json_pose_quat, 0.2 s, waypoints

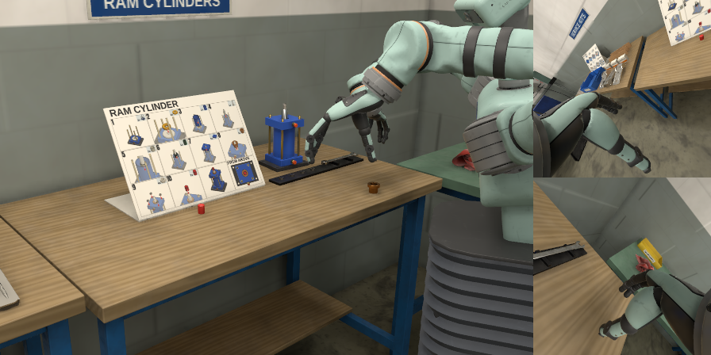R 393 -340 126, 1 -1 -100, -42 -91 1, 59, tips 13 2 105, 18 74 105, 3 73 105. L 328 436 308, 0 0 -100, -94 -35 0, 81, tips 13 10 103, 18 -89 104, 3 -90 105. Base. Camera 148 1302 576, 32 -89 -33, -94 -34 1
{"right": {"position": [0.393, -0.340, 0.126], "rotation": [0.005, 0.977, -0.214, 0.004], "gripper": 0.059, "thumb": [0.013, 0.002, 0.105], "index": [0.018, 0.074, 0.105], "middle": [0.003, 0.073, 0.105]}, "left": {"position": [0.328, 0.436, 0.308], "rotation": [0.001, -0.821, 0.571, 0.000], "gripper": 0.081, "thumb": [0.013, 0.010, 0.103], "index": [0.018, -0.089, 0.104], "middle": [0.003, -0.090, 0.105]}, "base": [0.000, 0.000, 0.000]}

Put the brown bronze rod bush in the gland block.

{"right": {"position": [0.381, -0.290, 0.098], "rotation": [-0.001, 0.981, -0.193, 0.001], "gripper": 0.045, "thumb": [0.013, 0.009, 0.105], "index": [0.018, 0.068, 0.105], "middle": [0.003, 0.071, 0.105]}, "left": {"rotation": [0.000, -0.818, 0.575, 0.000]}, "base": [-0.001, -0.001, 0.000]}
